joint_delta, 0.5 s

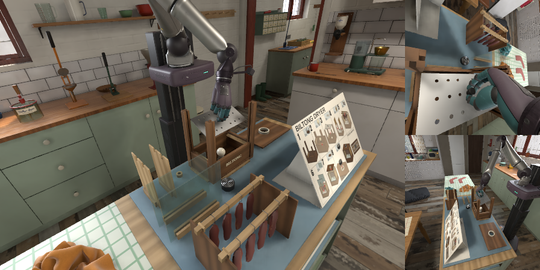R joints 47 49 52 118 96 -56 -89, 432 -86 248, -40 0 -92, 73 -60 -32, 9, tips 15 34 124, 24 60 126, 6 58 125, -10 43 56, -22 42 51. Torso joints 946. Base. Camera 956 -596 597, -68 53 -51, 65 76 -8

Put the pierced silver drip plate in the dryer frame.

R466645386554106519848491t502512496i498491497m500496498r500500500l500500500 B500500500
